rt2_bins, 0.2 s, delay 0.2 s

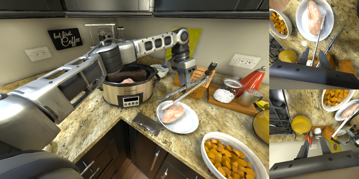R 390 -339 285, 68 19 -71, -27 96 0, 36. L 569 6 168, -3 -40 -92, 75 60 -29, 33. Base. Head 28 38. Camera 116 41 435, 70 37 -62, 47 -88 0

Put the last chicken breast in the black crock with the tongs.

0 128 128 128 128 128 128 172 128 128 126 129 130 128 178 128 128 128 128 128
